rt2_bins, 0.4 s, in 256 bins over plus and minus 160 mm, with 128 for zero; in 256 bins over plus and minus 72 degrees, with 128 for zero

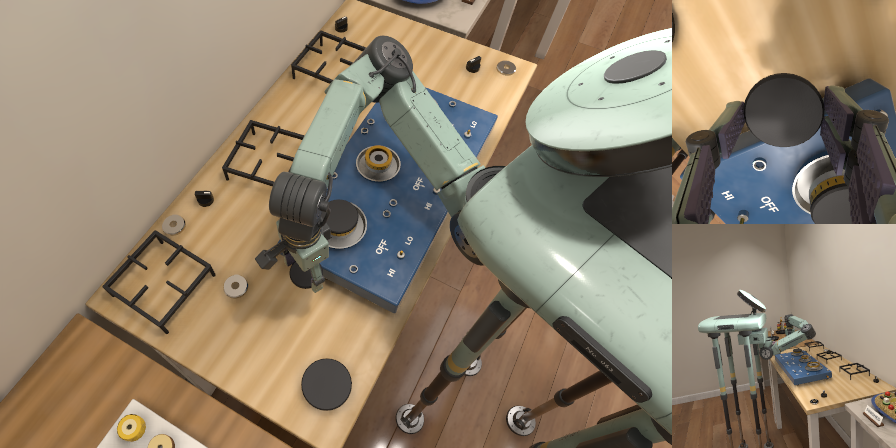R 399 305 121, 0 1 -100, 99 -11 0, 62. Base. Camera 59 518 983, 38 -32 -87, -65 -76 0

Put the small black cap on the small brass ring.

0 160 46 146 128 128 128 134 128 128 128
